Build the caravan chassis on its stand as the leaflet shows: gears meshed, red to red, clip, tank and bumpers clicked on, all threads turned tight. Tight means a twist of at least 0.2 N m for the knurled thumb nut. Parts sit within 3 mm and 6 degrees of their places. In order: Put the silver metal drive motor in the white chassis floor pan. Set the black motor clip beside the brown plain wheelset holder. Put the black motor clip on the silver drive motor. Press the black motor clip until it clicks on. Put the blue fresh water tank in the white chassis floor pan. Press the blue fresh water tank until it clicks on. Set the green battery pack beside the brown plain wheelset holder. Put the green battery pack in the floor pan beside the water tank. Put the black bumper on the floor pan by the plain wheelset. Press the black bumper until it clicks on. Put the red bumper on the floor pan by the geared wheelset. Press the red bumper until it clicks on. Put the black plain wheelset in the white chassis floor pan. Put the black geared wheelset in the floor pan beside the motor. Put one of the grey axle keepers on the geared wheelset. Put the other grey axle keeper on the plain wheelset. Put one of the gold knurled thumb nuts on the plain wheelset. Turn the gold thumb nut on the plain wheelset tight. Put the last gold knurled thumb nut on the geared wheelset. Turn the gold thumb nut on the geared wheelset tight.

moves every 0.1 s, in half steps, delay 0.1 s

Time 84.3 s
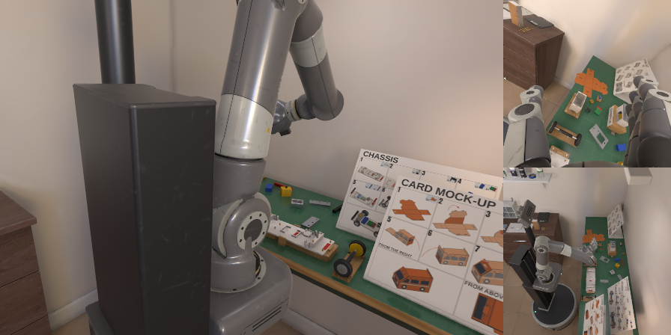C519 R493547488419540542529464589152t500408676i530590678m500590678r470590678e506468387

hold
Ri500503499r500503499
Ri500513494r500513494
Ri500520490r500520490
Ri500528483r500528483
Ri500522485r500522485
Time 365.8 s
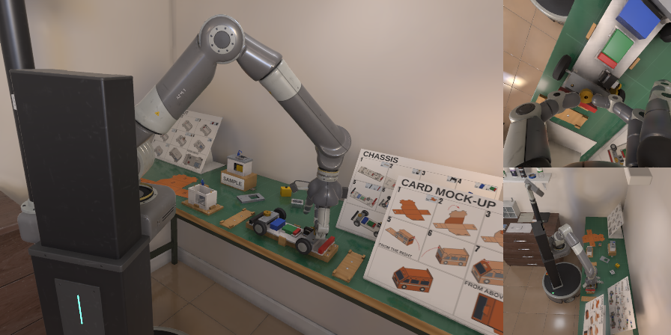C519 R559617455499600500514500599018t500477658i530617664m500518660r470618662e482487445

R500500500500596500500t500511495i500498502m500484492r500492506
R500500500500604500500i500495503m500484491r500492505
R499500498500604500500t500512494i500497502m500483491
R500500500498604501500i500497502m500482490r500496502
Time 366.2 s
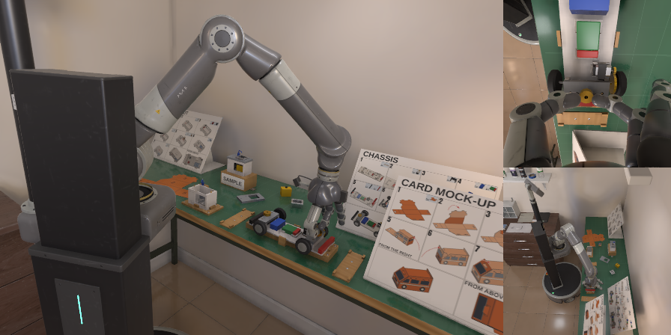C519 R559617455499600500576501565017t500477658i530613667m500518660r470608669e481487451

R500500500498604501500t500513493i500494504m500481489r500496502
R500500500499604498500e497502525
R499500498499602498500m500480488r500496502
R499500498498602501500t500514492i500496502m500479488r500497502
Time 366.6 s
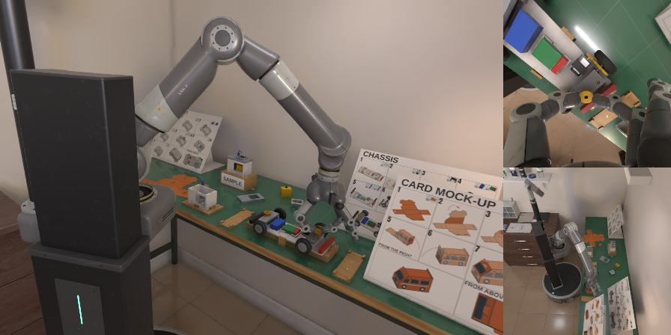C519 R559617455499600500599501490017t500478658i530607670m500518660r470604672e481488458

R500500500498604501500
R498500501497604499500t500515492i500496502m500478487r500497502
R497500499499602498500t500515491i500495502m500477486
R497500499500602500500i500495503m500476485r500497501
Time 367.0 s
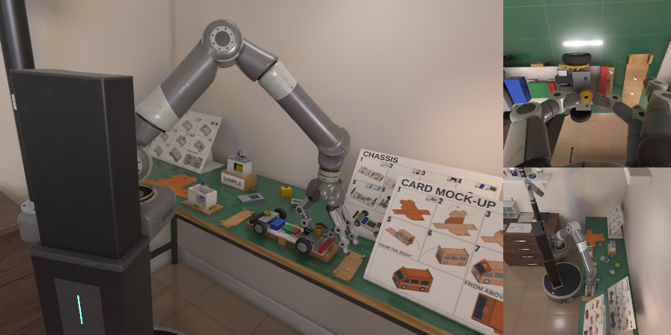C519 R559617454499600500561500421017t500478659i530603672m500518660r470600674e480489466

R497500499498604501500t500516491i500495502m500475485r500497501
R498500501498604501500i500496502m500475484r500497501
R498500501498602501500
R498500501498602501500i500498501r500498501e497514537
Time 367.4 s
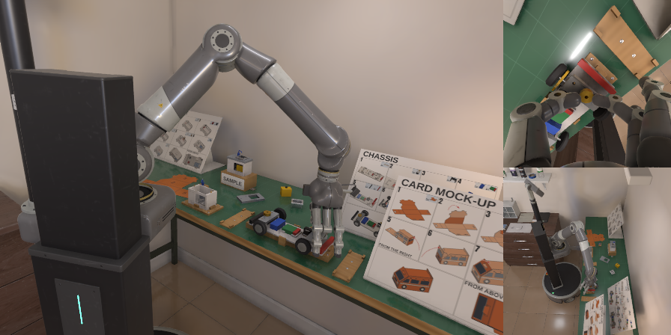C519 R558617454499600501485500401017t500478659i530597675m500518661r470597675e480492475

R499500503497604499500
R498500501497604499500
R498500501498602501500
R499500503498602501500t500515491i500499501m500476485r500499501
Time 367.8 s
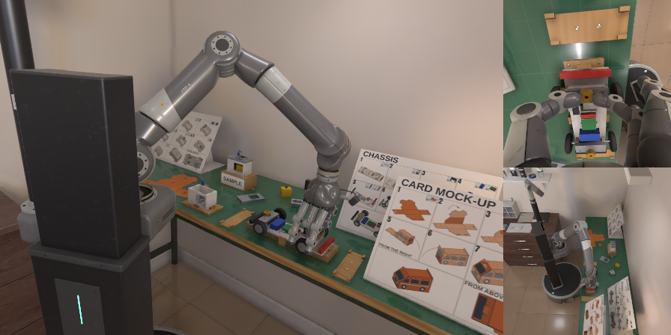C519 R558617454499600500418500442017t500478659i530596676m500518661r470595676e479497484

R499500503498604501500
R499500503498604501500
R499500503498602501500e500536543
R499500503498602501500
